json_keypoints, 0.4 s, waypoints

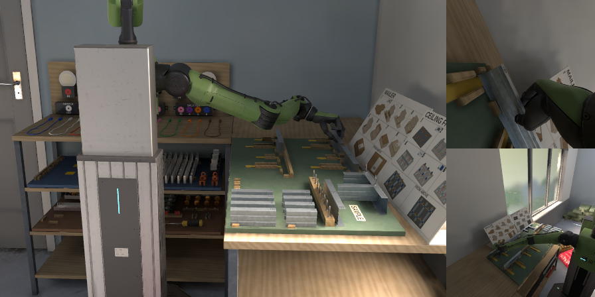R 342 -784 53, -41 -42 -81, 28 -90 33, 0, tips 14 40 123, 23 52 124, 5 50 125, -10 43 56. Base. Camera -1645 -451 579, 96 7 -28, 7 -100 0
{"arm": {"points": [391.2, -733.5, 150.2, 338.7, -775.1, 50.1, 344.4, -793.1, 56.6], "thumb": [14.4, 39.8, 123.0], "index": [22.9, 51.9, 124.1], "middle": [5.0, 50.2, 124.8], "ring": [-9.9, 43.1, 55.7]}, "base": [0.0, 0.0, 0.000]}

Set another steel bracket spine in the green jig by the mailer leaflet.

{"arm": {"points": [391.3, -732.6, 150.4, 337.6, -770.4, 48.9, 345.6, -795.9, 58.1], "thumb": [14.6, 32.0, 123.2], "index": [23.1, 59.8, 124.3], "middle": [4.9, 59.6, 125.1], "ring": [-9.9, 42.6, 56.7]}, "base": [0.0, 0.0, 0.001]}
